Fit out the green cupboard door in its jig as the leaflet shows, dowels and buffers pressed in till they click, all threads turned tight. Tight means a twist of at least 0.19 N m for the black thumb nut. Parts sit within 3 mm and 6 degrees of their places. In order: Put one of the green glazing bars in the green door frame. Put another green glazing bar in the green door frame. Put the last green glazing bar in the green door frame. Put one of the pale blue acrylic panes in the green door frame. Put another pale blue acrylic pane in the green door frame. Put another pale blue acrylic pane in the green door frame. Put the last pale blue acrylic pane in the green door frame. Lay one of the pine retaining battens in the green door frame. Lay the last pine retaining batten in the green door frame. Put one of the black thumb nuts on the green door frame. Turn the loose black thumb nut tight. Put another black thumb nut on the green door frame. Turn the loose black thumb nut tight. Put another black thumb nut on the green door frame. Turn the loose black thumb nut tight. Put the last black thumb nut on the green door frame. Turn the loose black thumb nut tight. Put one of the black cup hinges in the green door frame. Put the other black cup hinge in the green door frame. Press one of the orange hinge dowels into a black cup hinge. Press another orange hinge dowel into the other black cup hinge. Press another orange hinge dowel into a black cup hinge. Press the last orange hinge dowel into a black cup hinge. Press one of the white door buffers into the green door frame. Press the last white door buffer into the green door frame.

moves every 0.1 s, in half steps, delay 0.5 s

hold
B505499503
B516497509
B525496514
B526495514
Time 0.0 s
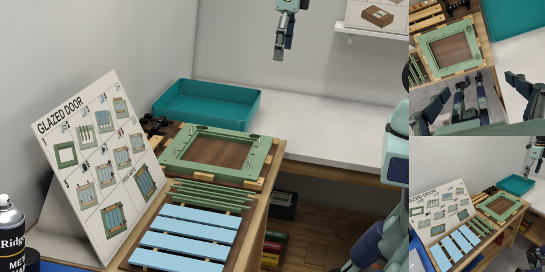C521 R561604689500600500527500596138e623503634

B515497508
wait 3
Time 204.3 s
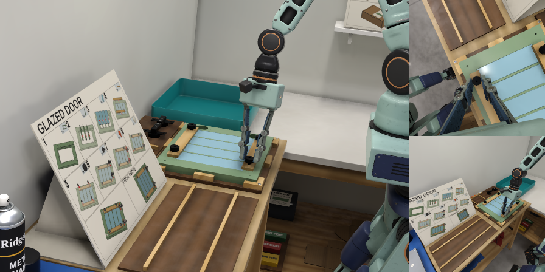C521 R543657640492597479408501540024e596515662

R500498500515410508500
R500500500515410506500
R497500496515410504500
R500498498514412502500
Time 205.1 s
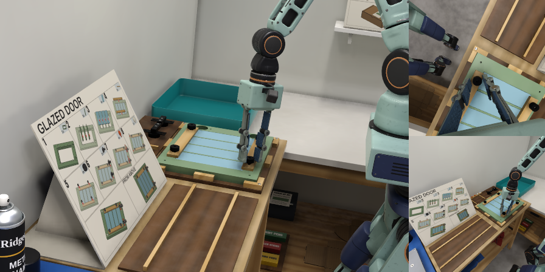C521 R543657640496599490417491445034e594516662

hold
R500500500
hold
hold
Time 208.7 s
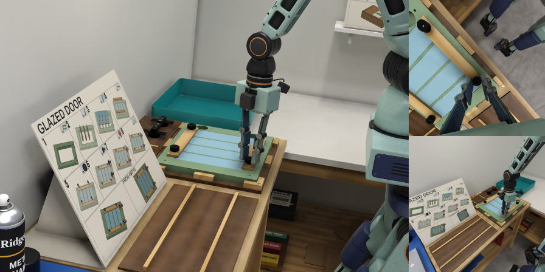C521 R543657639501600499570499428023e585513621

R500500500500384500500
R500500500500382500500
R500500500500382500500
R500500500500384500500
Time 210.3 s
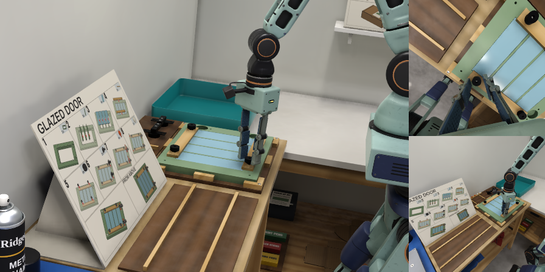C521 R542657639500600500426501567034e589512644

R500502500500384500500
R500500500500384500500
R500500500498382500500
R502500500498382500500
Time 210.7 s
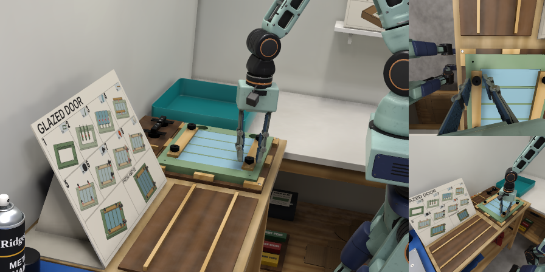C521 R542657639500600500401500485034e590514651

R500500500500392500500
R500500500500432502500
hold
R500500500500498500500
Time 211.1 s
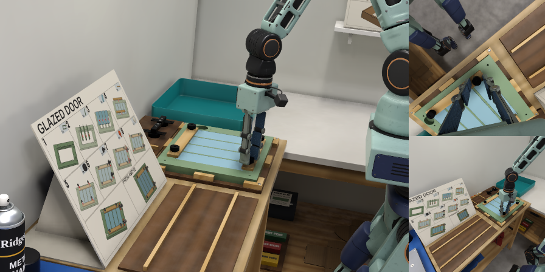C521 R542657639500600500449500414034e591516659

hold
hold
R500502500500550500484
R500502498500598500500
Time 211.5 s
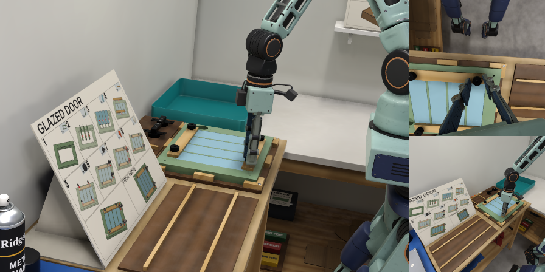C521 R542657640500600500511500401034e592520668

R500500498500616500500
R500498500500616500500
R500498500500616500500
R500498500500616500500
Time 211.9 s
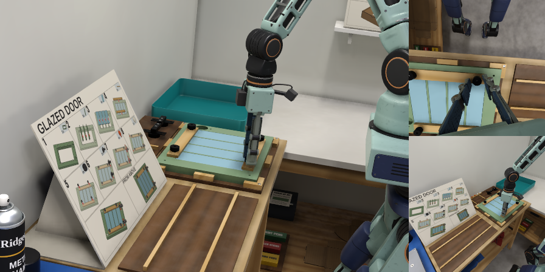C521 R542657640500600500506500400034e592520668

R500498500500616500494
R500498500500614500500
R500498500500614500500
R500498500500616500500
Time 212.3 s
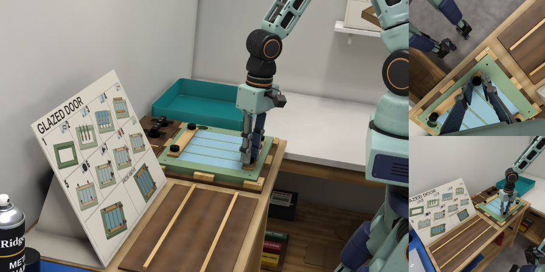C521 R542657639500600500427500432023e591516659

R498498500500618500500
R498498500500616500500
R498496500500616500500
R498496500500616500500
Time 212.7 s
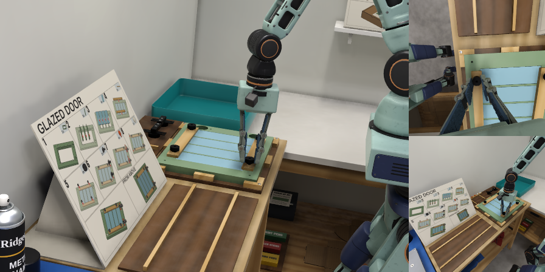C521 R542657639500600500401500513023e590514650

R498496500498616500500
R498498500498616500500
R498498500500616500500
R498496500500614500500
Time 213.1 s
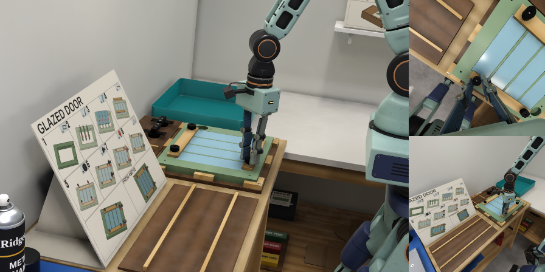C521 R543657639500600500447500585023e588512642

R498496500500616502500
R498498500500616500500
R498498502500616500500
R498496502500618500500
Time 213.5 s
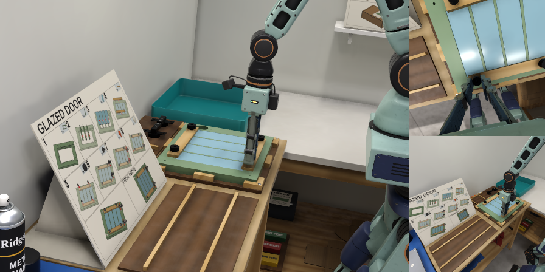C521 R543657639501600499533501594023e587512636

R498496500500616500500
R498498500500616500500
R498498500500614500500
R498498500500600500511
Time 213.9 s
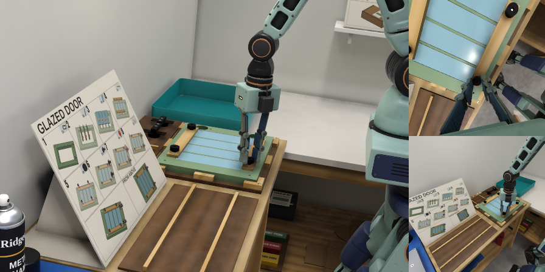C521 R543657639501600499594500534023e586512629

R498498500502516500500
R500498502502428500500
R504500501500390500500
R504502499500384500500
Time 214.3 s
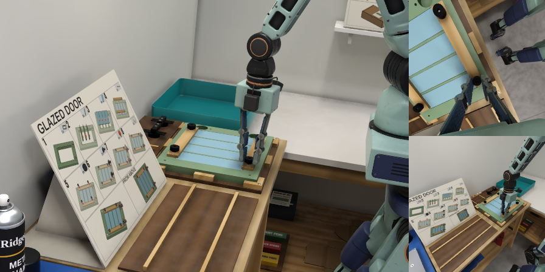C521 R542657639500600499585499448023e585513623

R502500498500384500500
R500500500500382500500
R500500502500384500500
R500500500502382500500e503498536
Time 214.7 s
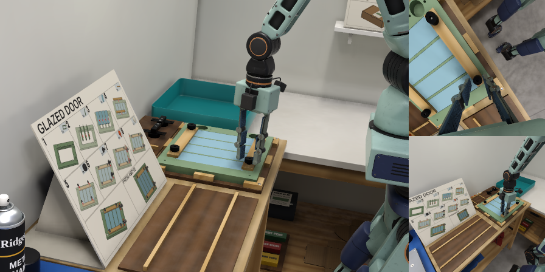C521 R542657640500600500589500455034e585513621

R500500498500384500500
R500500500500384500500
R500502502500384500500
R502500500500382500500
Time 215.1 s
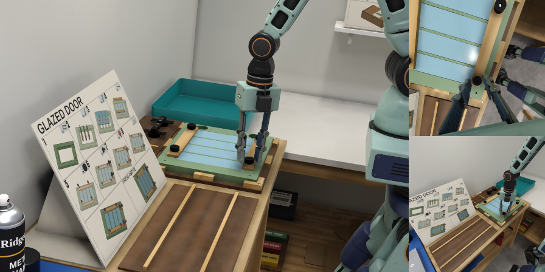C521 R542657639500600499591500541034e587512628

R500500500500384500500
R500500500500384500500
R500500500500384500500
R500500500500382500500
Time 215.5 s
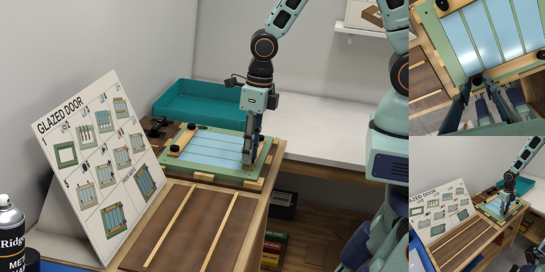C521 R542657639500600500525500597034e588511636

R500500500500382500500
R500502500500384500500
R502502500500386502500
R502500500500386502500
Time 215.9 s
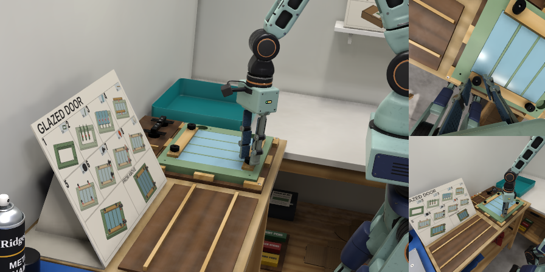C521 R542657639500600499441501580034e588512642

R502500500500384500500
R500500500500384500500
R500500500500384500500
R500500500500384500500
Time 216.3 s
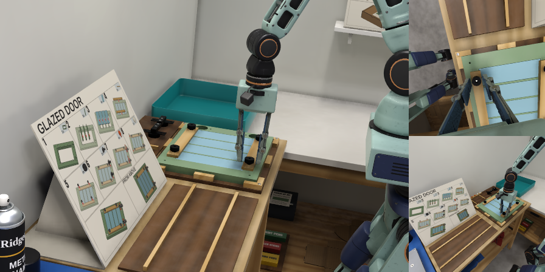C521 R542657639500600499400500503034e589513650

R500502500500384500500
R500502500500392500500
R500500500500434500500
R500500500500476500500
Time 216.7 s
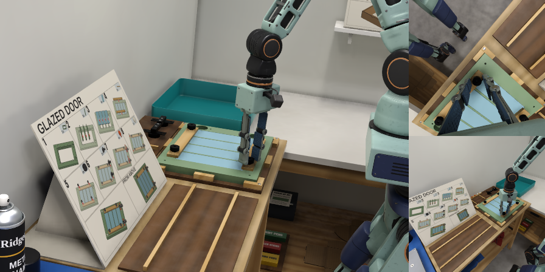C521 R542657639500600499435500424034e591516658

hold
hold
R500500500500550500484
R500500500500600500500
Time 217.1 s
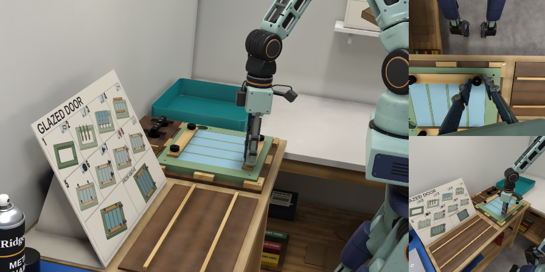C521 R542657639500600500511500401034e591520668

R500498498500616500500
R500498500500618500500
R500498500500618500500
R500498500500616500493
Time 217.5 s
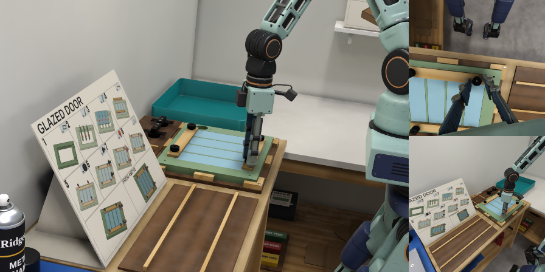C521 R542657639500600500510500400034e592521669

R500498500500618500504
R500498500500616500500
R500498500500614500500
R500498500500616500500
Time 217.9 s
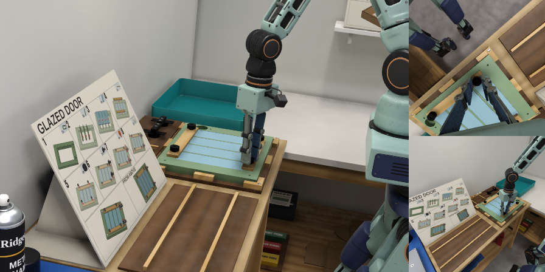C521 R542657639500600499430500429024e590516660

R500498500500616500500
R498498500500616500500
R498498500500618498500
R498498500500618498500
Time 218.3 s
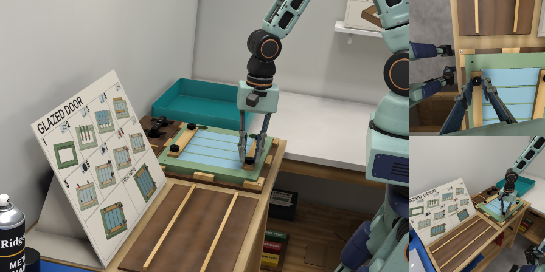C521 R542657639500600499401500510024e589514651

R498498500500618500500
R500498500500616502500
R500498500500616500500
R498498500500616500500
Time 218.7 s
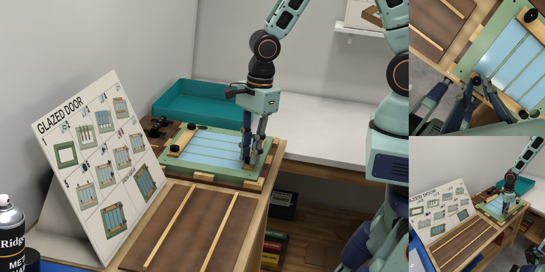C521 R542657639500600500445500583024e588512643

R498498500500616500500
R498496500500616500500
R498496500500614500500
R498498500500616502500
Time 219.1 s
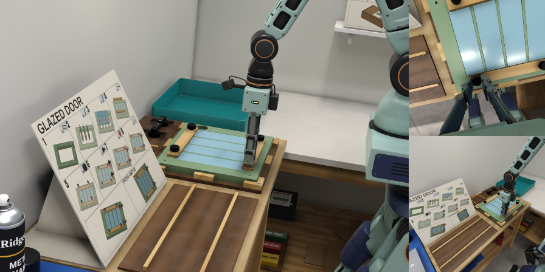C521 R542657639500600500531500595024e587512636

R498498500500618502500
R498496500500616500500
R498496500500616500500
R498498500500602500510
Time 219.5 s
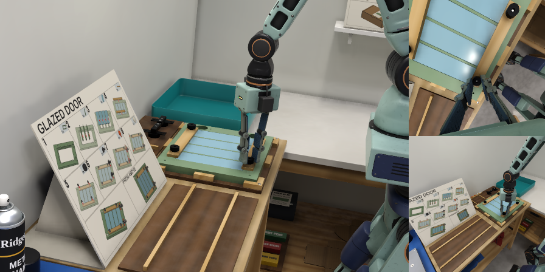C521 R542657639501600499593500536024e586512630

R498498500500516500500
R498498500500430500500
R502500500500390500500
R502500500500382500500
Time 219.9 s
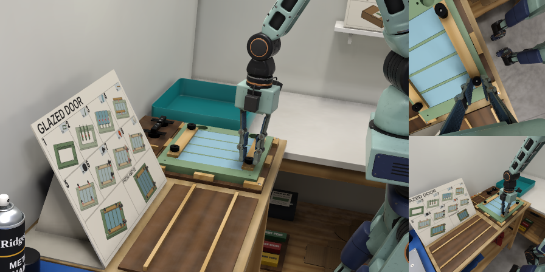C521 R543657639500600499586499450024e585512623

R502500500500382500500
R502500500500382500500
R502502500500384500500
R500502500500386500500
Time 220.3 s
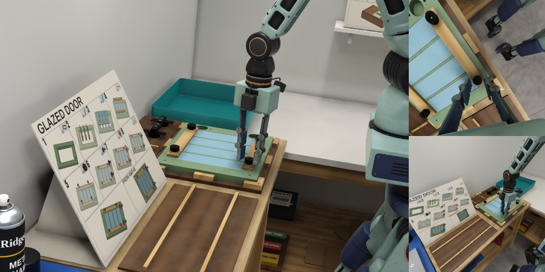C521 R542657639500600499590500455034e585513621

R500500500500384500500e506500538
R500500500500384500500
R500500500500384500500
R500500500500382500500
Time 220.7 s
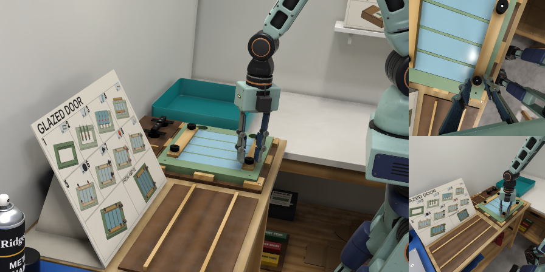C521 R542657639500600500590500543034e586512628

R500500500500384500500
R502500500500382500500
R500500500500382500500
R500500500500382500500
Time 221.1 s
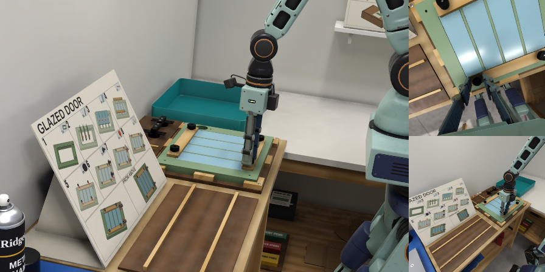C521 R542657639500600500524500597034e587512636

R500500500500384500500
R502502500500384500500
R500502500500384500500
R500500500500384500500
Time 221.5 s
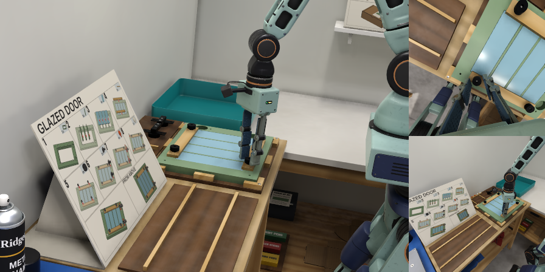C521 R542657639500600500439500579034e588512642

R500500500500386500500
R500500500500384500500
R500500500500382500500
R500500500500382500500
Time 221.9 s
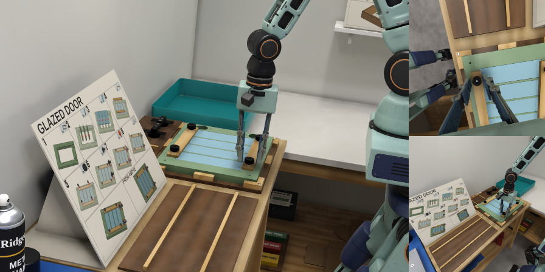C521 R542657639500600500400500501034e589513650

R502502500500384500500
R502502500498392500500
R500500500498434500500
R500500500500478500500
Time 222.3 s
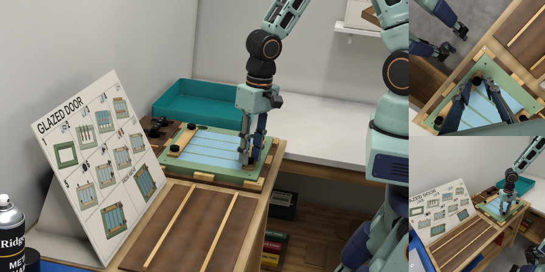C521 R542657639500600500436500423034e590516658

hold
R500500500
R500500502500510500484
R500500500500550500500
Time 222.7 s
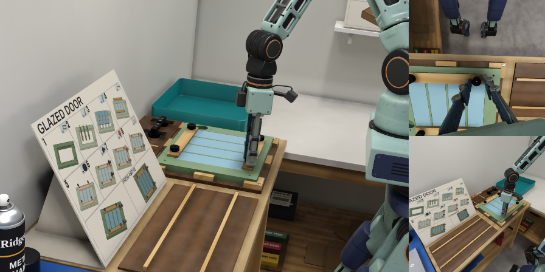C521 R542657639500600499512499401034e591520668

R500500498500594500500
R500498500500614500500
R498498500500616500500
R498498500500618500493
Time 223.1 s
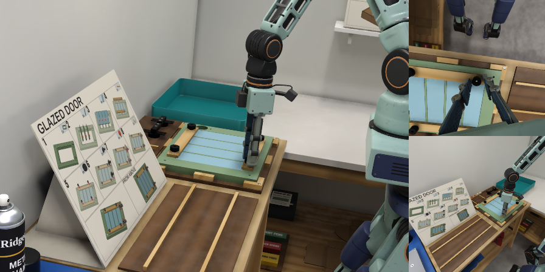C521 R542657639500600500515500401034e592521669

R498498500500618500504
R498498500500616500500
R498498500500616500500
R498498500500618500500
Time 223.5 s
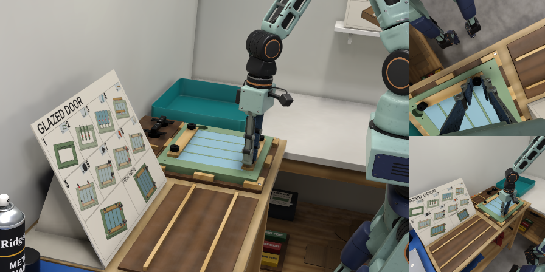C521 R542657639500600499448499414023e591517662

R500498500500616500500
R500498500500616498500
R500498500500618498500
R500498500500616498500
